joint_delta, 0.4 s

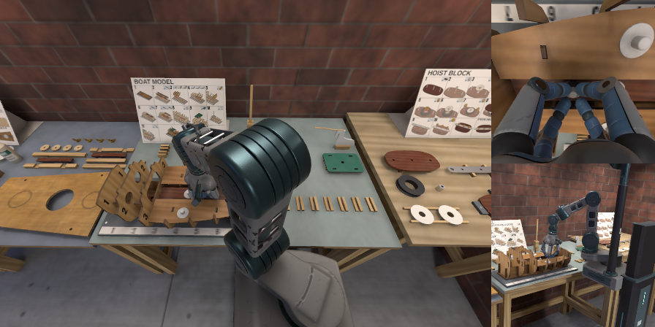R joints -57 17 -5 136 5 45 -8, 374 298 56, 10 0 -100, 71 70 7, 18, tips 0 -18 157, 19 0 156, 0 19 157, -18 0 158. Torso joints 579. Base. Head 0 52. Camera 16 164 665, 62 0 -78, 0 -100 0

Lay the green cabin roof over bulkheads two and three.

R501497473479506549495503t500499501i500500501m500501500r498500500
